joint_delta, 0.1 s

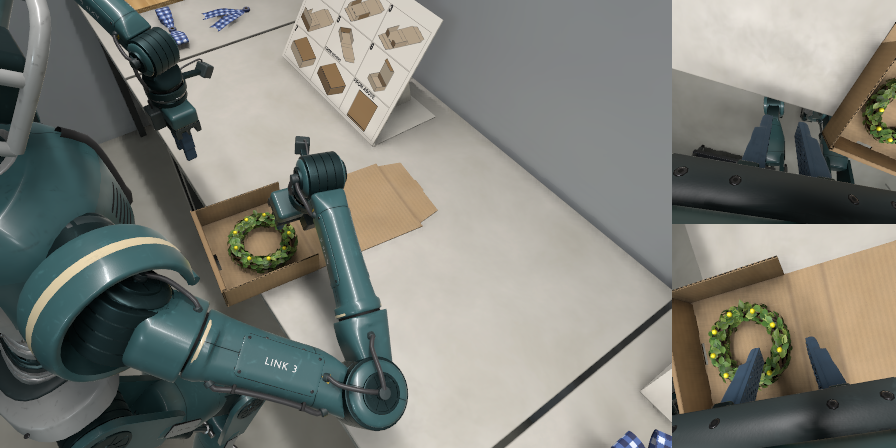R joints 47 51 -43 126 -97 91 -6, 374 -143 927, 6 41 -91, 94 -34 -9, 50. L joints 131 31 -123 128 -65 63 73, 322 108 968, 0 0 -100, -14 -99 0, 27. Torso joints 355. Base. Camera 44 -563 1616, 43 41 -80, 70 -72 1

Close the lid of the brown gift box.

R453558564460603450424500 L487462519485505494508500 B500500500
